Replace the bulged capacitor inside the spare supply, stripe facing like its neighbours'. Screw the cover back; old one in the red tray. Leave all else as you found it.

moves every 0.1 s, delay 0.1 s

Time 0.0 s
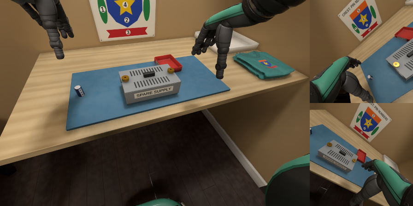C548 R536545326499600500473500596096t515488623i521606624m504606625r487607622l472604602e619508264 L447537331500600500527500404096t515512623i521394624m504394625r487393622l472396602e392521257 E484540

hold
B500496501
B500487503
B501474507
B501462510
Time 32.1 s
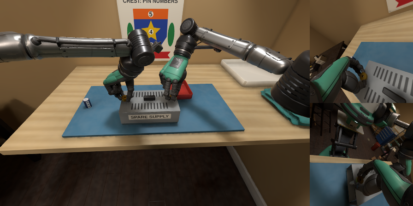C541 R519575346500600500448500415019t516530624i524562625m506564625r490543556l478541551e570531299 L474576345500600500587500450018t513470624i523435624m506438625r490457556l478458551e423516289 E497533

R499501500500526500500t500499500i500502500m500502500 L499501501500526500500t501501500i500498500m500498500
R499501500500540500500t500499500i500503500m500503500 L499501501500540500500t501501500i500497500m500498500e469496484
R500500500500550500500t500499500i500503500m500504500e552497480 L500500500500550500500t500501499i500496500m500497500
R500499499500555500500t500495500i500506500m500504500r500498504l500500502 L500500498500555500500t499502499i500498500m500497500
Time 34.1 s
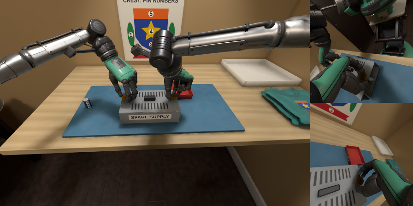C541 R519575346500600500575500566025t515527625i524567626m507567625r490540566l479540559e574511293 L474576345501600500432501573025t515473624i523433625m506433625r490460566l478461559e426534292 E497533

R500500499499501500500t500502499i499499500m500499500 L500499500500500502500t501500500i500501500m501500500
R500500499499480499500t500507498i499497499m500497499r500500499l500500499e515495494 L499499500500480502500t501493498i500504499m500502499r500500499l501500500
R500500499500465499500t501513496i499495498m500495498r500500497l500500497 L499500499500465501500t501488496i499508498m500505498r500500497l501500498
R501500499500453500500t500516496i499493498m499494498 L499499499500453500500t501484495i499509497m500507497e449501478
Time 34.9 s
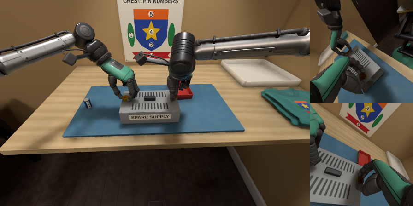C541 R518575346501600499500501600018t517531624i523563625m506564624r490540561l479540556e597513284 L474576345499600499400499496019t514469623i524436625m506435624r491460562l479460556e400533279 E497533

R502500501500451501500r500500497l500500498 L500500500501451499500t503486496l500500498
R502500501499453501500 L500500500500454499500r499500497l500499498
R502501502499455501500t498516495r500501498l500500498 L501500500500455499500e494483491
R502500502500456501500 L501500500500456500500t503486496r500499498l500499498
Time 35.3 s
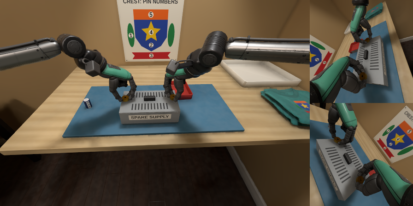C541 R519575346501600499434501575018t517531624i523563625m505564624r491540559l479540553e605521280 L474576345500600499427499431018t514469624i524436625m506435624r490460559l479460553e393527272 E497533

R502500502500454501500 L500501500500455500500e507491505
R501500502499453501500t498516495r499501499l500501499 L500501500500454500500
R500500502499450501500 L500501500500450500500t504486496i498508498r499499499l500499499
R500500502499446501500 L500501501499446501500
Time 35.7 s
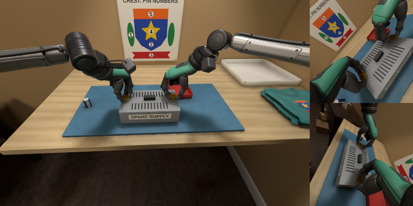C541 R519575346501600500402501518018t516531624i523563625m505564624r490541557l478541552e600529286 L474575345500600500486500401018t515469624i524435625m506435624r490459557l479459552e398523276 E497533

R500500502499443501500t497516495r500501499e456508527 L500501501499444501500
R499500502499443501500 L500501501500444500500t502486496m500506498r500498499e545490526
R498499501499445500500 L499501501500446500500
R498499501499449500500t498514495i500494498m500494498r500501499 L499501501499450501500t502487496i499507498m500505498e545490518
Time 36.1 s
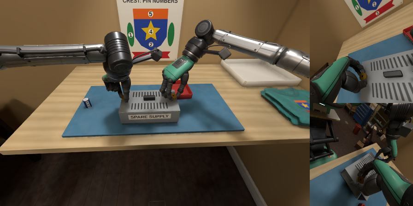C541 R520575346500600500420501440018t516531624i523563625m506565624r490542556l478542551e579532297 L474575345500600501563500422019t516470624i524436625m506436624r490457556l478458551e415520287 E497533

R497499501499467500500t499506498i500497499m500497499 L499501501499467501500t501494498i500503499m500502499r500501500e533488510
R497499500499490500500t501500500i500501500m500501500r500499500 L499501500499489500500t501500500i500499500m500499500
R498499499500512500500t500499500i499501500r500499500 L499501500499512500500t501500500i500498500
R498500499500529500500t500499500i499502500m500502500 L499501500499530500500t501501500i500497500m500498500
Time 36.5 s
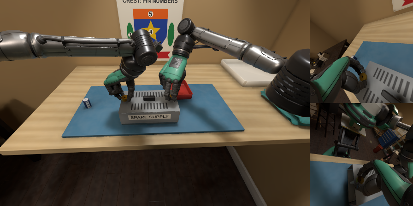C541 R519575346500600500445500417020t516529624i524564625m506565624r490542556l478542551e572532298 L474576345500600500586500448021t515472624i524436625m506435624r490458556l478458551e421517288 E497533

R499500500500542500500t499499500i500503500m500503500e546500485 L499501499500543500500t500501500i500497500m500497500e465498484
R499500500501551500500t500497500i500504500m500504500 L499500499500551499500t500502499i500496500m500496500
R500499499501555500500t500497500i500504500m500502500e553495474 L499499498500556499500m500498500e455506475
R500499499501556501500i500502500 L500499498500557500500
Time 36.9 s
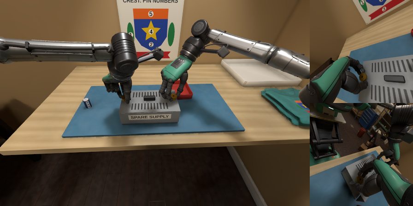C541 R519575346501600500406501467027t515526624i523567625m506569624r490542556l478542551e593531290 L474576345500600500537500407027t516474624i524432625m506432624r490458556l478458551e405517280 E497533

R500500499501554501500t500498500i500501500r500500502l500499501e536486474 L500499499500554500500t500502500i500499500m500499500r500500503l500501503
R500500500501551501500i500501500r500500504l500500503e524477478 L500499500500551499500t499502501m500499501r500501504
R500499500501548501500m500501501r500501505l500499504 L500498501501548498500m500498501r500503505l501502506
R500500500501545500500t500499500m501501501r500499506l501497504 L500498501501545498500i500499501r500501506l500501503
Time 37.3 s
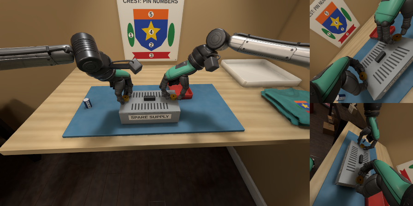C541 R519576346501600500410501543030t515524624i523570625m506569624r490542559l478541553e604523281 L474576345498600499461499408031t515476624i524431625m506431625r490459559l478459554e394523272 E497533

R500500500501544500500r500500504l501498504 L500499501501544499500l500500503
R500499501501545500500l501499504 L500499501501545499500r500499503l500500502
R499499501501546500500r500500502 L500499501500546499500r500500502
R499499501501549500500r500499502 L500499501500548500500
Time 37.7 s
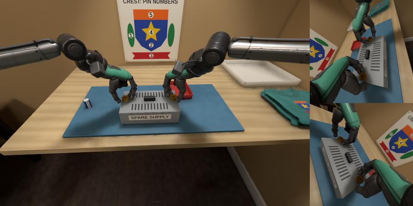C541 R519576346500600500454500589031t515524624i523570625m507570625r490542564l479539558e602516281 L474576345499600500412499452032t515477624i524430626m506430625r490459565l478460558e395531275 E497533

R499499501501553500500e467483517 L500499501500552500500l501500501
R499499500501556500500 L500500501500555500500
R499499500500557500500e452488521 L500500501501556500500
R499499500500555500500t500504500i501497500m500495500r500500501 L501500501501555500500t500495500i500506500m500504500l500501501e553496528
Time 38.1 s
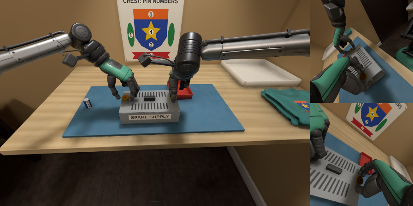C541 R519575346499600500530500595031t515524624i523570625m507570625r490540565l479539559e586510288 L474576345500600500404500527032t515477624i524430626m506430625r490460566l479460559e411535286 E497533

R500499499500552499500i501496500 L501500501500552501500i500507500m500505500
R500500498499543499500t500504500i500496500m500495500 L501499500500542501500t500495500i500507499m500505500
R499500498499523499500t500504500i500496500m500496500 L500499500501523501500t500495500i500503499m500505500
Rt500504500i500496500m500499500 L499499500t500496499i499504499m500501499
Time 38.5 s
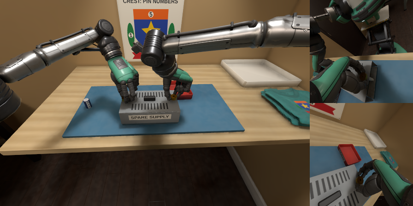C541 R519576346500600500583500555023t515527624i524566625m507566626r490540566l479539559e571511294 L474576345501600499442501581022t515472625i524435626m506435625r490460566l478461560e429534293 E497533

R499499499500501500500t500504499i500499500m500497499r500500499 Lt501491497i499507498m500503498r500500498l501499498
R499499499t500508498i499498499m499494498r500500497l500500498 L499499500500500501500t501490497i499509498m500503498r500500497
Rt500509497i499497498m499493497 Lt501489497i499509497m500505498l501500497
Rt501509497i499496498r500500497l501500497 Lt502488497i498510497m499506498r500500497l501500497
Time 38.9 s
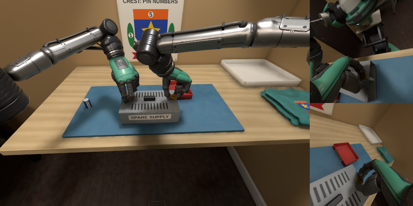C541 R519575346500600500585500553020t515530624i524565625m506565626r490540564l479539558e571511294 L474576345500600500444500583019t515470624i524435626m507436624r490460564l479460558e429533293 E497533

Rt501510497i499494499m500492497r500500497 Lt502487496i498511497r500500497
Rl501501497 Lt502485496i498512497m499506498r500500497l500500498
R499498499r500500497 Lm500506498r500500497l500500498
Rr500500497l500500498 Ll500500498
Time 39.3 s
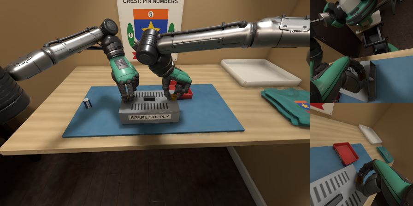C541 R519576346500600500585500553019t515530624i524564625m506565625r491540561l479540555e571511294 L474576345500600500444500583018t514469624i524436626m506437624r490460560l479461555e429533293 E497533

Rt501511497l500500498 Lr500499497l500499498
Rt501512497i499494498m500492497r499501497l500500498
Rt501514496i499493498m500491497 Lt502487496l500499498
Rt501515496i499492498l500501499
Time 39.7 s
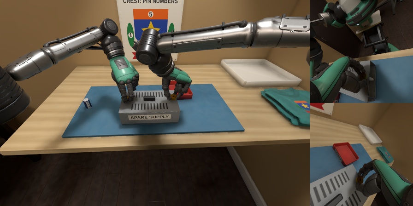C541 R518575346500600500585500553019t515530624i524564625m506565626r490541558l479540553e571511294 L474576345500600500444500583018t514469624i524436626m506436625r490459557l479460552e429533293 E497533

R499498499500498500500m500490496r500501499l500501499e501496498 L499499500500497500500t502488496i498511496m500505498r499499499l500499499
R499498499500494500500e504495497 L499499500500494500500
R499498499500482500500 L499499499500482500500r500498499
R500499500500469500500r500501499l500501499 L499499499501468500500t503486496i498512497m500506498e462500488
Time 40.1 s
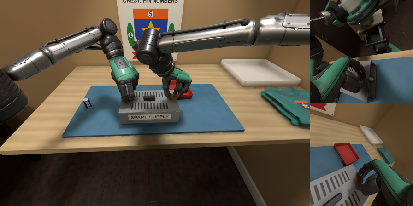C541 R518575346500600500580500559018t516531624i524564625m506565626r490542557l478541552e574509293 L474576345499600500438500579018t514470624i524436626m506437624r490458556l478459551e425534292 E497533

R500499500499457500500t500512496m500491496 L499499499500456500500
R500499500499448500500t500509497i499495498m500493497r500501499e545502482 L499499499500448499500e448499475
R500499500500444500500t500510497 L499499499500444499500t503485495
R501499500500444500500t500512497i499496499 L499499499500443499500
